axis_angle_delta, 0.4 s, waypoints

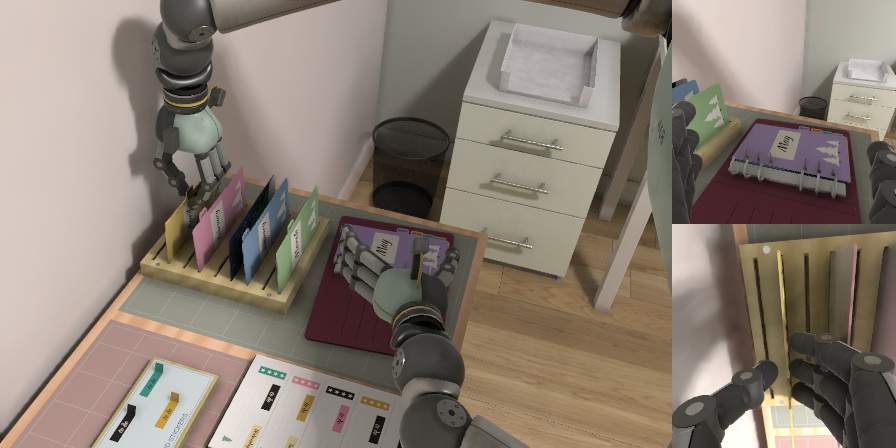R 711 -164 102, 3 -1 -100, -100 9 -3, 8, tips 0 -14 144, 23 13 146, 0 12 147, -23 12 147. L 387 -97 110, 26 -95 -15, -96 -25 -8, 126, tips 0 76 145, 23 -74 147, 0 -74 147, -23 -74 147. Base. Camera 352 633 747, 13 -76 -63, -98 -21 6

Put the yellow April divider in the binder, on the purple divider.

right position: 0.0 0.0 0.0; gripper: 0.0; thumb: 0.0 0.6 0.0; index: 0.0 -0.8 0.0; middle: 0.0 -0.6 0.0; ring: 0.0 -0.8 -0.1
left position: 0.0 0.0 0.0
base: 0.0 0.0 0.0
